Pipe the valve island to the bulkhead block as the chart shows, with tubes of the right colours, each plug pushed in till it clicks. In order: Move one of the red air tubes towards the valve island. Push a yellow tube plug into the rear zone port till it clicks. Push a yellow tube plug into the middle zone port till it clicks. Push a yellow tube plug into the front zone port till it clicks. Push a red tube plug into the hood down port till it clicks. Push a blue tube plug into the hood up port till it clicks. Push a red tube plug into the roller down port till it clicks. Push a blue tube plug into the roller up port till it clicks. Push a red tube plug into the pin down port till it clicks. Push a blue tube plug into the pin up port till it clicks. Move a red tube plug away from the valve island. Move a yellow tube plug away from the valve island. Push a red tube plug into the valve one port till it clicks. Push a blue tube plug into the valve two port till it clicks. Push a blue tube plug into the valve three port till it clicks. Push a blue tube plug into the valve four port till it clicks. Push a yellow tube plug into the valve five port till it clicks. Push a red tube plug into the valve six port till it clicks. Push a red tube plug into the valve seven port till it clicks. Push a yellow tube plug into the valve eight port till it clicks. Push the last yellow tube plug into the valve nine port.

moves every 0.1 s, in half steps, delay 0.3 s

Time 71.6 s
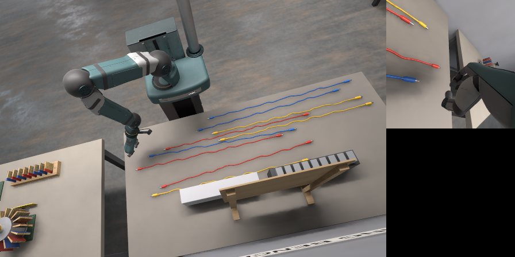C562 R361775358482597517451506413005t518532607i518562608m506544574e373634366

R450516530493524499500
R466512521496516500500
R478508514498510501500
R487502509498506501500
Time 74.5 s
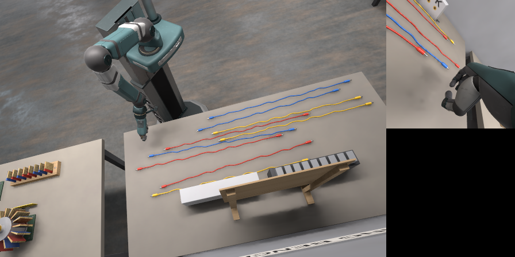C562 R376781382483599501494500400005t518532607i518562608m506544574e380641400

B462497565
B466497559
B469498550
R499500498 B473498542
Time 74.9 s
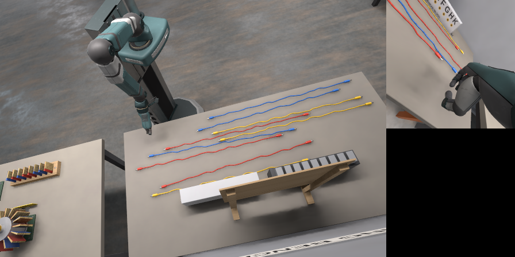C562 R382781390483599497516500401005t518532607i518562608m506544574e382641409

B478499536
B483499529
B488499521
R500500500 B493499513
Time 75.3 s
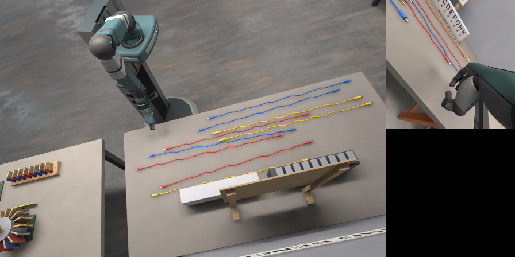C562 R385781397484599495531500405005t518532607i518562608m506544574e382641415

hold
B505499502
B514499500
B523499500
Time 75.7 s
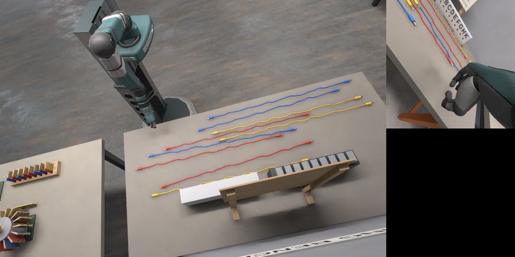C562 R385781399484599494535500406005t518532607i518562608m506544574e381641418

B531499500
B539500500
B545500498
B552500494
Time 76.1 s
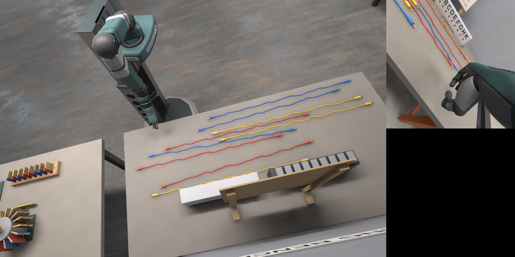C562 R390781397484599494534500406005t518532607i518562608m506544574e385641417

B558500492
B562500491
B566500489
B569500488
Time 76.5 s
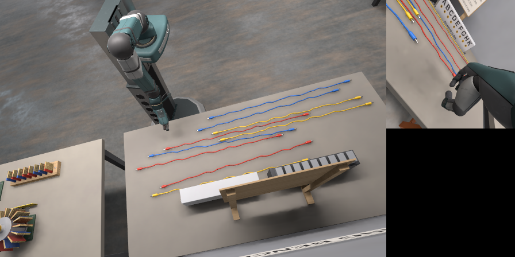C562 R408781392484599495532500405005t518532607i518562608m506544574e402641412

B571500487
B572499486
B571499486
B569500488
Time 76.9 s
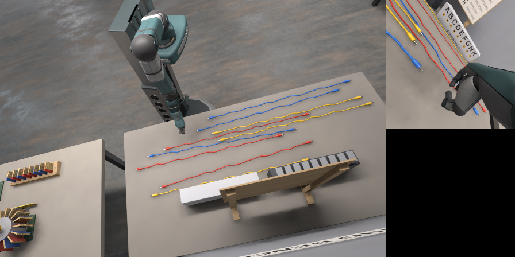C562 R433781385484599495528500404005t518532607i518562608m506544574e427641406

B566500488
B563500486
B559499487
B554500488
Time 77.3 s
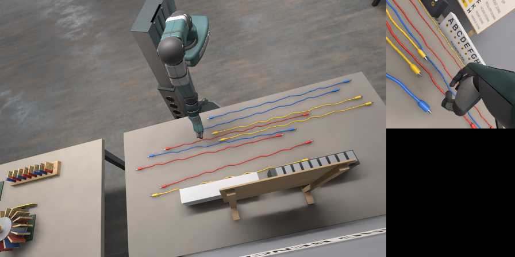C562 R458781376483599496525500403005t518532607i518562608m506544574e453641397

B547500491
B540500492
B532500492
B524500494
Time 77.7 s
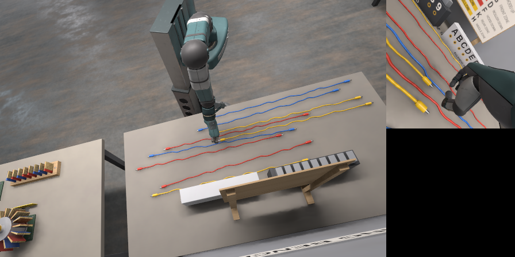C562 R478781368483599496521500402005t518532607i518562608m506544574e475641389

B516500496
hold
hold
hold
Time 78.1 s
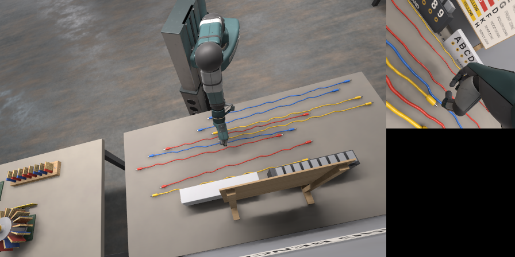C562 R488781364483599497519500402005t518532607i518562608m506544574e487641384

hold
R502500499
hold
hold
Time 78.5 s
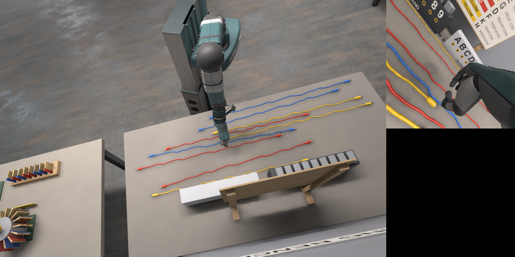C562 R489781364483599497519500402005t518532607i518562608m506544574e488641383

R508510510501500497500
R518520520
R524530528500500496500
R526536531502500495500
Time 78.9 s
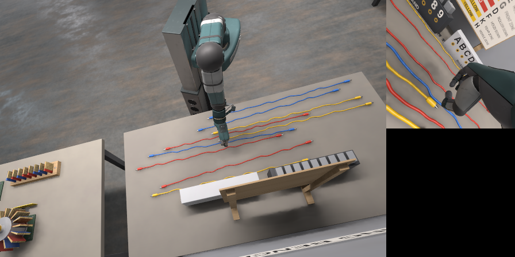C562 R489781364483599497519500402005t518532607i518562608m506544574e488641383

R523538529502500495500
R518536520
R509532509
R504526503
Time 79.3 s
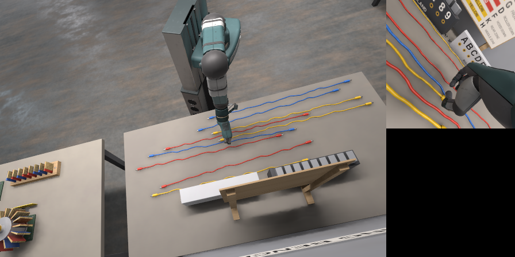C562 R494788370487599498519500402005t518532607i518562608m506544574e491648381

R501520502500500500500
R501514502
R500510500
R500508500
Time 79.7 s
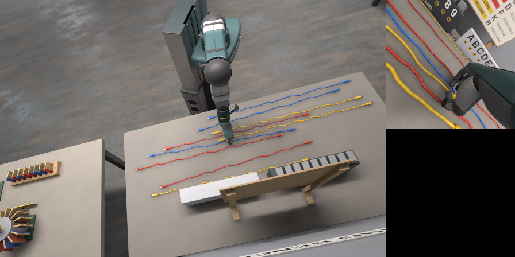C562 R495795372488599498519500402005t518532607i518562608m506544574e493656378

R496506497
R493506495501500502500
R486506496499500503500
R483504498500500504500
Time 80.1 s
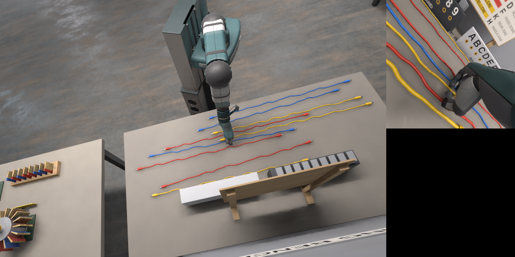C562 R495796372488599497519500402006t517532607i518562608m506544574e493658378

R487502498
R493502499t500501500
R497500499t500502499i500499500m500500499
Rt500502500i500498501m501500500
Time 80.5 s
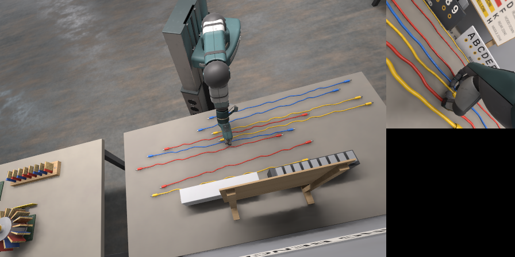C562 R493796371486599497519500402005t518532606i518561607m506544574e492658378

Rt500502499i500498500
R498502501t499500500i500501500m500500501
Rt500502499i500498499m500500499
Rt500499501i500500501m499500500
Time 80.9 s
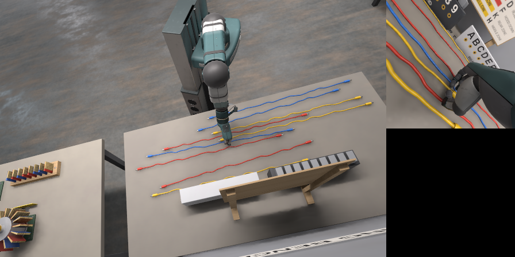C562 R493796371486599497519500402003t518534606i518560607m506543574e491658378

Rt500502499i500497499m500500499
R498504501t500505498i501495498m500500497
R499506503t500506497i501493497
R499508503t500498501i500502501m500500502
Ri499503503m500500502
R499506503t500495503m500500502
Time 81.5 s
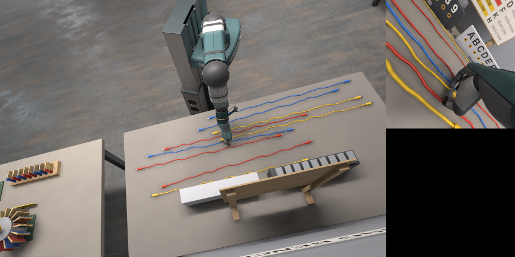C562 R493796371486599497519500402000t518536605i519558606m506543573e491658378

Rt500503502i500498503m500500501
R498508501t500504501i500497502
hold
Rt500504500i500501501
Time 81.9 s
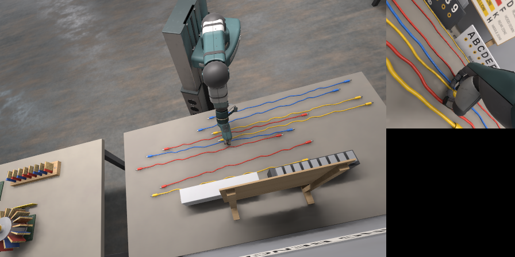C562 R493796371486599497519499402000t518535606i519558606m506543573e491659378

hold
Rt500504499
Rt500504499
hold
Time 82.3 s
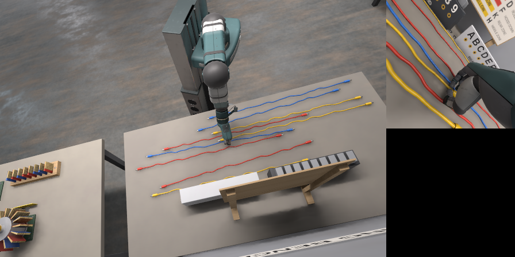C562 R493796371486599497519499402000t517538607i519557607m507543574e491658378

Rt501501499i500499500
Rt501504497i501496499m500500498
Rt501507495i501493497m500500497
Rt501509495i501493497m500500497
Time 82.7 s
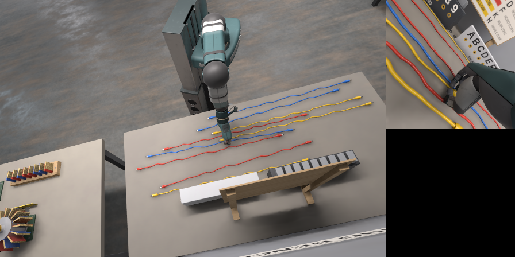C562 R493796371486599497519499402000t517539607i519558607m506543574e491659378

Rm500500497
Rm500500497
Rm500500497
Rm500500497
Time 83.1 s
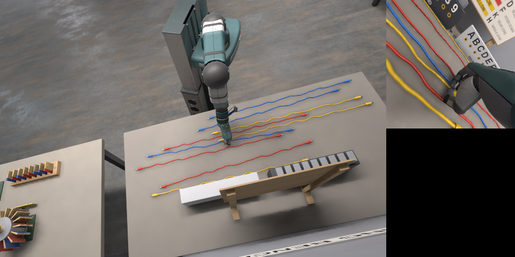C562 R493797371486599497519499402000t518540606i519556606m507543571e491659378

Rm500500497
Rt502511493i502490496m500500497
Rt502513492i502489495m500500497
R499502503
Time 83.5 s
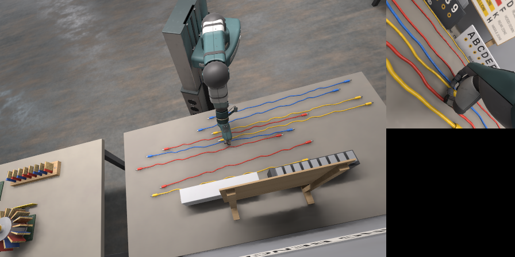C562 R493797371486599497519499402000t518540606i519556606m507543568e491659378

R499496503m500501498
R498486501501498502500
R495474498502496504500t502513492m500501499
R491462491502492508500t501510494i501492497m500501499
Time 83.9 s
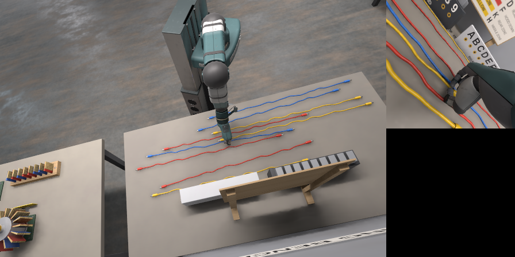C562 R493796371486599497519500402000t518540606i519556606m507543564e491658378

R483450482504488511500t501506497i501496499
R478446476507482517500
R473446471507476521500i501495498
R468452470508472523500
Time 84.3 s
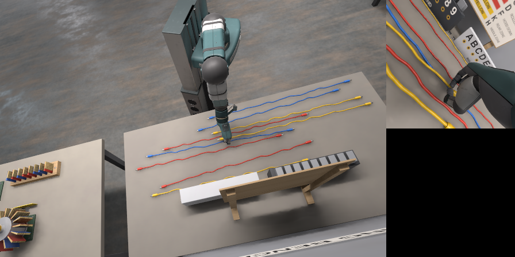C562 R492791370483599497522501402000t518540606i519556606m507545563e490652379

R459462468509472525500
R453472469509472525500
R449478469511472524500t501508496
R445484471511474524500
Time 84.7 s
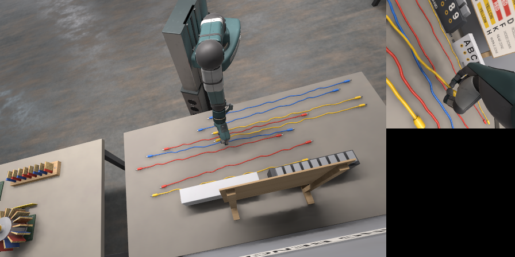C562 R486780364469595498537510408000t518540607i519556607m507545562e487638385

R443490472510474522500t501509495i501493497
R440494474512472521500t501510493i501492496
R437496473512472521500t501509495i501493497
R435498472512472521500t501508495i501494497
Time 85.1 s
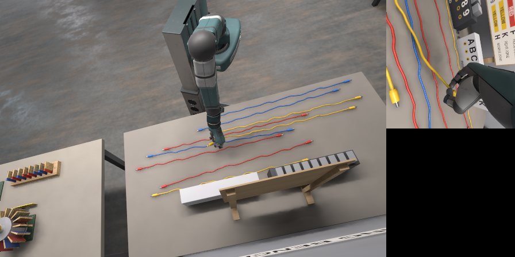C562 R475775357453588497552525418000t518540607i519556607m507545562e482632389

R435500472513470520500t501509495i501493497
R437504473512470518500t501508495i501494497
R440506474512470518500t501509495i501493497
R441506471513468516500t501508495i501494497
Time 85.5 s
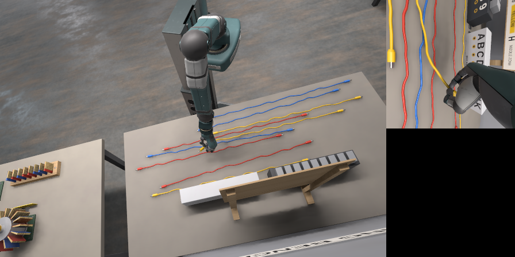C562 R461774351441580493563540433000t518540607i519556607m507545562e476632390

R442506470513468516500t501507496i501495498
R449510469512468514500t501508495i501494497
R455514468512468514500
R462520464511468512500t501507496i501495498
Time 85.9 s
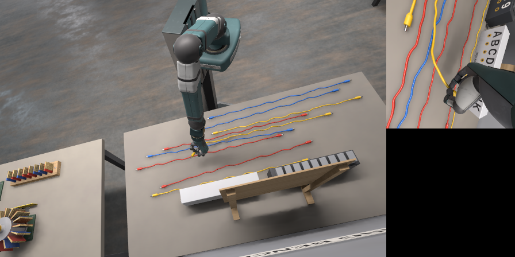C562 R448774345433573486570555454000t518540607i519556607m507545562e470635389

R469524460510466510500t501508495i501494497
R477528453510466510500t501507496i501495498
R484532445509466509500t501508495i501494497
R492532440507472508500t501509495i501493497
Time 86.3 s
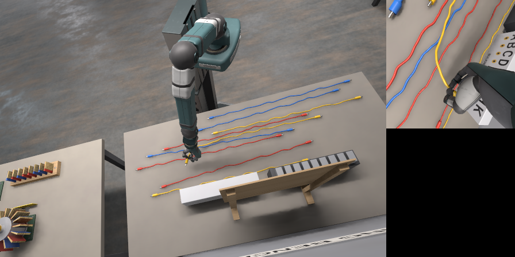C562 R438777337431568475572565477000t518540607i519556607m507545562e465641388

R501526440503482505500t501511493i501492496
R508518443501490502500t502512492i502490495
R510510451500494500500t502513491i502489494
R508504461498496501500t502512492i502490495
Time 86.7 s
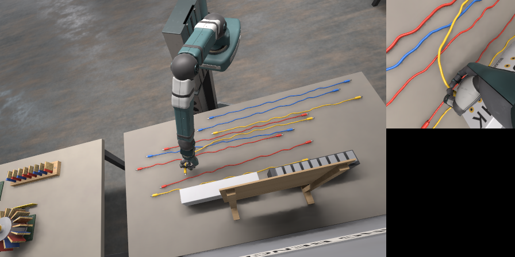C562 R434784325434566464571570499000t518540607i519556607m507545562e464652384

R508502473t500508495i500494497
R506502485500498500500t499507496i498495498
Rt500507496
R501498497i501495498
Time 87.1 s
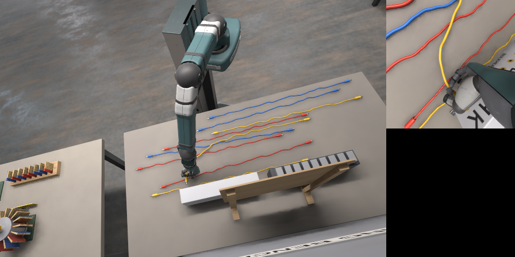C562 R436787315436566461570571503000t519540607i521555607m507545562e466660381

hold
hold
hold
R500498500502500499500
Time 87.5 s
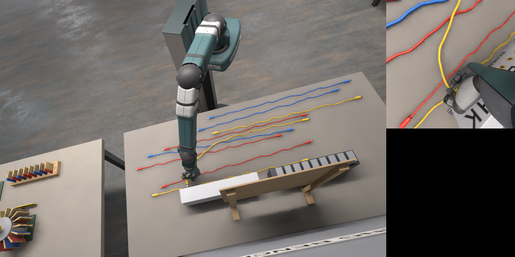C562 R436787313436566460570571504000t518540607i519556607m507545562e466661381

R499498498506498499500
R501498497511496499500
R500496496514496497500
R501492493522494495500
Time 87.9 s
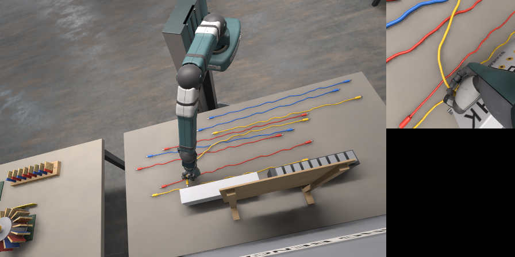C562 R436787313436566460570571504000t518540607i519556607m507545562e466661381

R500492491528492494500
R501492493524492494500
R500496496516496496500
R501496497510498497500
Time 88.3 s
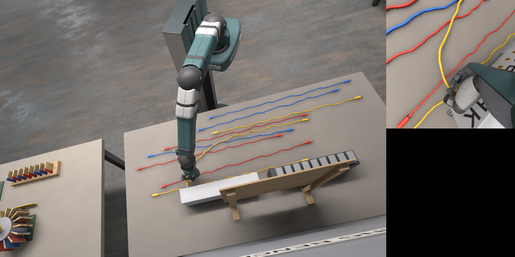C562 R437786312439572466572568514000t518540607i519556607m507545562e466664380

R499498498506498499500
R500500500
hold
hold
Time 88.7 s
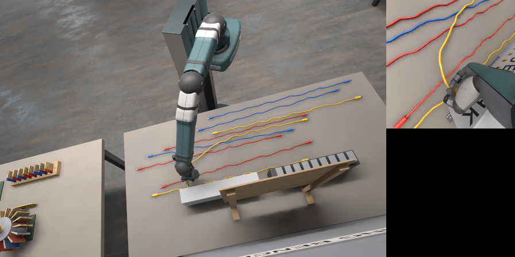C562 R437785311443578474573563526000t518540607i519556607m507545562e466670380

hold
hold
hold
R501498497
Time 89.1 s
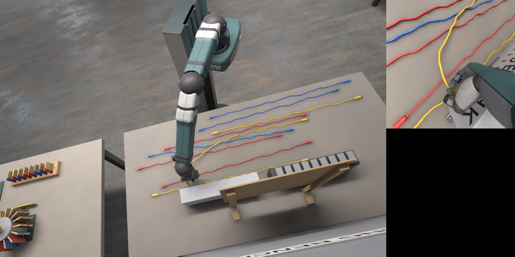C562 R437785311443578474573562527000t518540607i519556607m507545562e466671380

R501498493
R501500490
R501500490
R502500492
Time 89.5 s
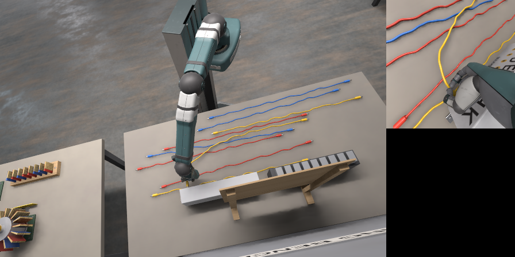C562 R437785311443578474573562527000t518540607i519556607m507545562e466671380

R502500492500500500500
Rt501509495i501494497
Rt501510494i501492496
Rt501512493i501491495
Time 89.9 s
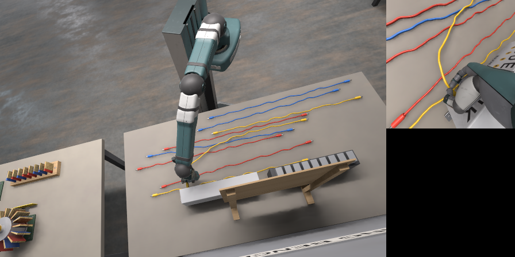C562 R437785309443578474573562527000t518540607i519556607m507545562e467673379

Rt502513492i502490495
R500498496t502516489i503487492
R501498493t503519487i504484490
R500498488t502519486
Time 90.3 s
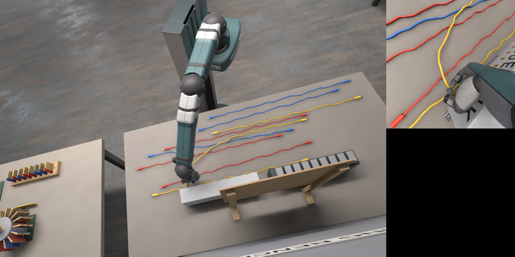C562 R437785309443578475574562527000t518540607i519555607m507545562e467674379

R502498483
R502498483
R503496480
R504496477
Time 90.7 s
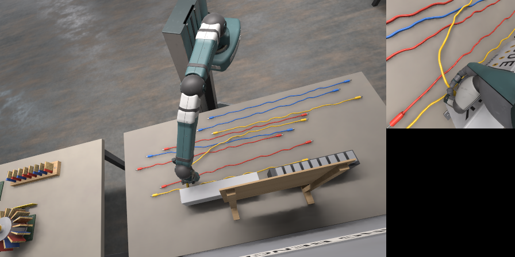C562 R437785308443578475574562527000t518541607i519555607m507545562e467675379

R507496476
R506496478
R506496478
R505496479
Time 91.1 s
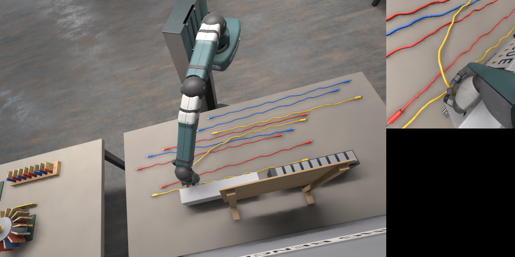C562 R438785306443579475574562527000t518541606i519555606m507545562e468678379

R503496489
R503498496
R500500504
R499498510
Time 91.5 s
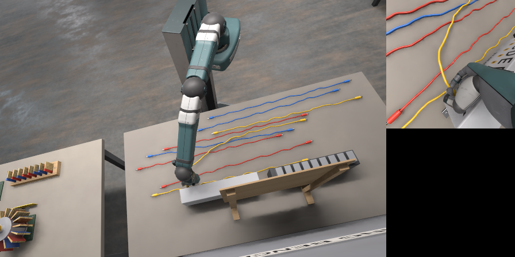C562 R438785306443579475574562527000t518541606i519555606m507545562e468679379

R499498510
R499500507
hold
hold
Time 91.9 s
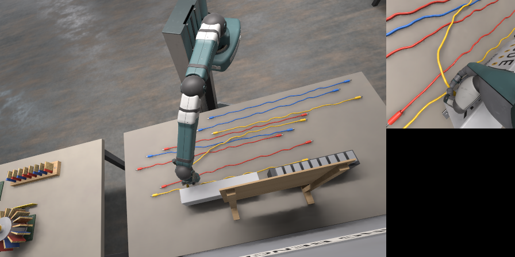C562 R438785307443578474573562527000t518541607i519555606m507545562e467675379

hold
Rt502513490i503489493m500499503
Rt500501496i500499498m500498507
Rt500493500i499506501m500500508
Rt500492500i499507501m500500508
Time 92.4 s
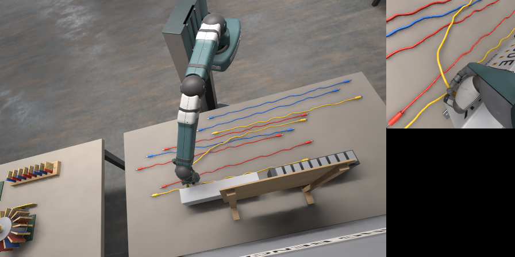C562 R438785307443578474573562527000t518541607i519555607m507545562e467675379

Rt499492501i499507502
Rt500496500i500503501m500499504
Rt500499500i500500501
R500498500t500501500i500499500
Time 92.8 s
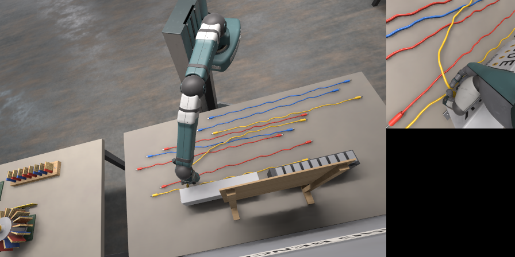C562 R437785307443578475574562527002t518535606i518560607m507544571e467675379

R506488503
R515478510500502500500
R524466519496508500500
R530460529494514501500
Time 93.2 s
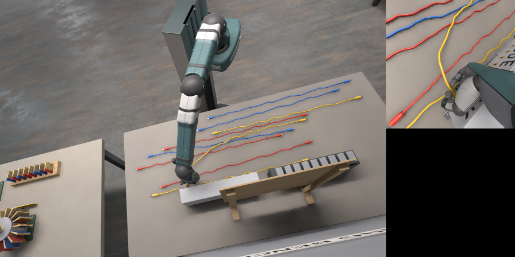C562 R437785308443578475573562527006t518532606i518562608m507543574e467675379

R530462538491522500500
R528470544488530500500
R527478545486532499500
R524486544487532498500
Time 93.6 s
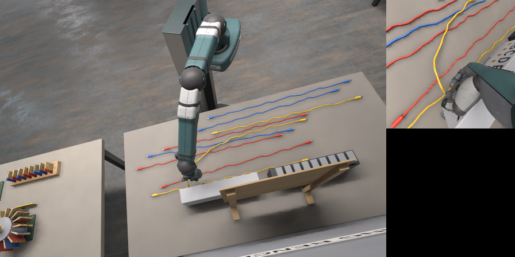C562 R442778311442577475575563521006t518532607i518562608m507543574e469662380

R521492543487534498500
R521496546486534496500
R521500548486532496500
R524502548485532494500
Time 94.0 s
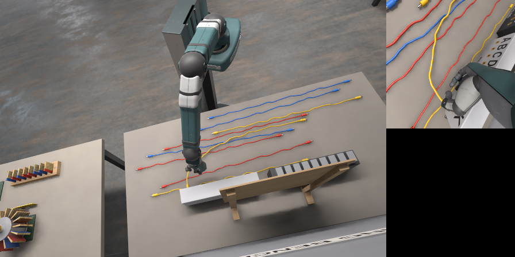C562 R447773321437576482577564498006t518532607i518562608m507543574e472647383

R524502548487532493500
R524504548487532493500
R524504548486532492500
R525506550486532492500
